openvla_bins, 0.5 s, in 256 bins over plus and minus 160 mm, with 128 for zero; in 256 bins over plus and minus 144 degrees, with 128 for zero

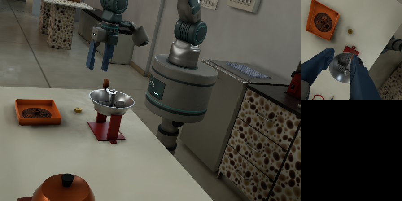R -183 -128 1204, -21 92 34, 79 -5 61, 48. Camera 580, 22 -91 -35

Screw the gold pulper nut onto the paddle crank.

74 178 186 131 115 124 136
